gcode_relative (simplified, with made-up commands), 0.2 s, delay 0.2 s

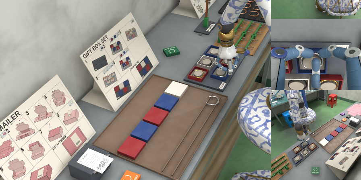R 369 -243 54, -14 -2 -99, 50 86 -9, 13, tips 0 -14 132, 13 7 132, -13 7 132. Base. Camera -44 1222 1172, 42 -65 -63, -86 -50 -6

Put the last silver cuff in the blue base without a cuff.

G91 G1 X-5.9 Y55.7 Z-1.8 A0.2 B-1.6 C-0.4 S13.0
